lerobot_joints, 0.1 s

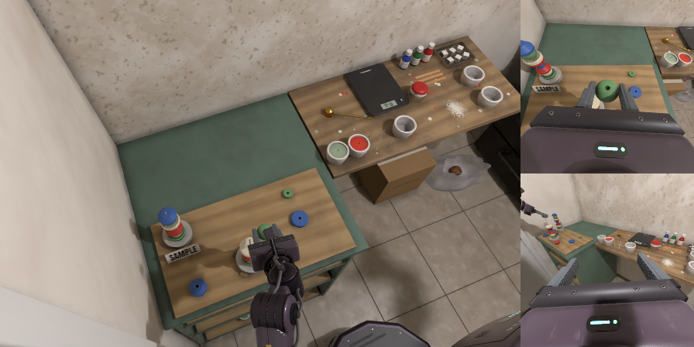R joints 57 128 -111 109 36 56 -101, 313 -480 1127, 79 58 -22, 60 -80 2, 110. L joints -3 58 6 123 -51 -33 -96, 542 297 1087, 77 -15 -62, -18 -98 1, 42. Torso joints 826. Base. Camera 245 452 2033, 42 -20 -88, -42 -91 0
{"right_j1.pos": 57.0, "right_j2.pos": 127.6, "right_j3.pos": -111.1, "right_j4.pos": 109.0, "right_j5.pos": 36.0, "right_j6.pos": 56.2, "right_j7.pos": -101.4, "right_grip.pos": 100, "left_j1.pos": -2.7, "left_j2.pos": 58.4, "left_j3.pos": 5.9, "left_j4.pos": 122.7, "left_j5.pos": -51.3, "left_j6.pos": -33.3, "left_j7.pos": -96.4, "left_grip.pos": 38, "t1.pos": 825.5, "forward.pos": 0.0, "left.pos": 0.0, "turn_left.pos": 0.0}

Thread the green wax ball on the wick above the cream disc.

{"right_j1.pos": 57.0, "right_j2.pos": 127.5, "right_j3.pos": -111.1, "right_j4.pos": 109.0, "right_j5.pos": 36.0, "right_j6.pos": 56.2, "right_j7.pos": -101.4, "right_grip.pos": 100, "left_j1.pos": -6.0, "left_j2.pos": 59.7, "left_j3.pos": 10.0, "left_j4.pos": 120.2, "left_j5.pos": -50.4, "left_j6.pos": -29.3, "left_j7.pos": -98.7, "left_grip.pos": 29, "t1.pos": 825.5, "forward.pos": 0.1, "left.pos": 0.1, "turn_left.pos": 0.0}
